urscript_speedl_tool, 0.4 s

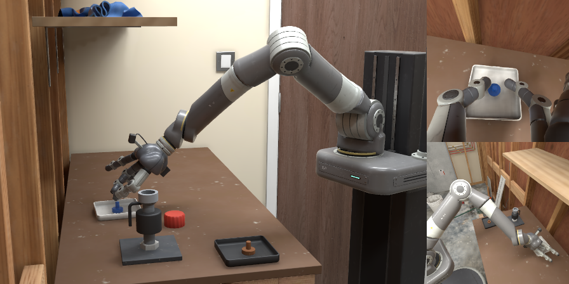R -279 479 1582, -73 66 -17, -30 -7 95, 25, tips 0 -26 176, 30 125 157, 0 23 178, -30 124 157. Base. Camera 547, 0 21 98, 100 0 0

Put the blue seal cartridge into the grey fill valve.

speedl(in_tool([-0.045, -0.012, 0.033, 0.00, 0.00, 0.00]), a=5)
rq_move(222)
set_thumb([0.000, 0.010, -0.001])
set_index([0.000, -0.005, 0.006])
set_middle([0.000, -0.012, -0.002])
set_ring([0.000, -0.003, 0.003])
set_base([0.000, 0.000, 0.000])
